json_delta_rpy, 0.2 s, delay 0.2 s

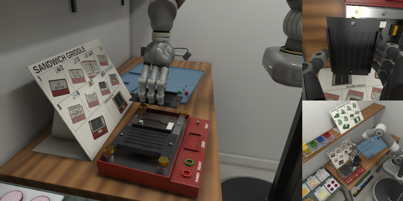R 546 241 984, 0 8 -100, 8 99 8, 109, tips 0 -69 176, 30 64 178, 0 64 178, -30 64 178. Base. Camera 403 980 1301, 20 -89 -42, -97 -23 3

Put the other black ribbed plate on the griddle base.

{"arm": {"position": {"x": -7.3, "y": 31.9, "z": -7.7}, "rotation": {"roll": 0.4, "pitch": -0.1, "yaw": 0.3}, "grip": 0.62}}
